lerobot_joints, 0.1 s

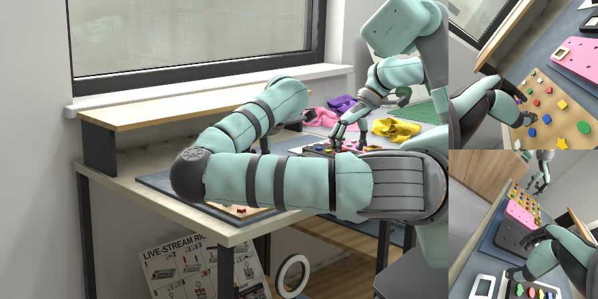R joints 140 106 -111 128 132 -54 -7, 482 -230 73, 2 2 -100, 48 88 2, 48, tips 13 9 104, 18 70 105, 3 69 105. L joints 98 53 -48 123 103 -125 118, 544 70 82, 2 0 -100, -99 14 -2, 16, tips 13 -20 105, 13 -59 105, 5 -37 63. Torso joints 65. Base. Camera -217 1031 479, 64 -72 -28, -75 -66 0
{"right_j1.pos": 139.7, "right_j2.pos": 105.6, "right_j3.pos": -111.0, "right_j4.pos": 128.3, "right_j5.pos": 132.0, "right_j6.pos": -53.6, "right_j7.pos": -6.9, "right_grip.pos": 60, "right_thumb_x.pos": 12.9, "right_thumb_y.pos": 8.7, "right_thumb_z.pos": 104.3, "right_index_x.pos": 17.7, "right_index_y.pos": 69.8, "right_index_z.pos": 105.4, "right_middle_x.pos": 3.5, "right_middle_y.pos": 69.0, "right_middle_z.pos": 105.2, "left_j1.pos": 97.7, "left_j2.pos": 52.8, "left_j3.pos": -48.5, "left_j4.pos": 123.3, "left_j5.pos": 102.7, "left_j6.pos": -125.3, "left_j7.pos": 118.5, "left_grip.pos": 19, "left_thumb_x.pos": 12.9, "left_thumb_y.pos": -19.5, "left_thumb_z.pos": 104.7, "left_index_x.pos": 12.7, "left_index_y.pos": -58.8, "left_index_z.pos": 105.4, "left_middle_x.pos": 5.3, "left_middle_y.pos": -36.6, "left_middle_z.pos": 62.7, "t1.pos": 64.8, "forward.pos": 0.0, "left.pos": 0.0, "turn_left.pos": 0.0}

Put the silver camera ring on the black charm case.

{"right_j1.pos": 137.6, "right_j2.pos": 108.4, "right_j3.pos": -110.7, "right_j4.pos": 126.1, "right_j5.pos": 142.6, "right_j6.pos": -59.8, "right_j7.pos": -22.3, "right_grip.pos": 60, "right_thumb_x.pos": 13.2, "right_thumb_y.pos": 9.0, "right_thumb_z.pos": 104.3, "right_index_x.pos": 17.7, "right_index_y.pos": 69.7, "right_index_z.pos": 105.4, "right_middle_x.pos": 3.5, "right_middle_y.pos": 69.5, "right_middle_z.pos": 104.5, "left_j1.pos": 97.7, "left_j2.pos": 52.8, "left_j3.pos": -48.5, "left_j4.pos": 123.3, "left_j5.pos": 102.6, "left_j6.pos": -125.3, "left_j7.pos": 118.5, "left_grip.pos": 19, "left_thumb_x.pos": 12.8, "left_thumb_y.pos": -19.7, "left_thumb_z.pos": 104.7, "left_index_x.pos": 13.2, "left_index_y.pos": -59.1, "left_index_z.pos": 105.0, "left_middle_x.pos": 5.2, "left_middle_y.pos": -37.3, "left_middle_z.pos": 62.2, "t1.pos": 64.8, "forward.pos": 0.1, "left.pos": -0.1, "turn_left.pos": 0.0}
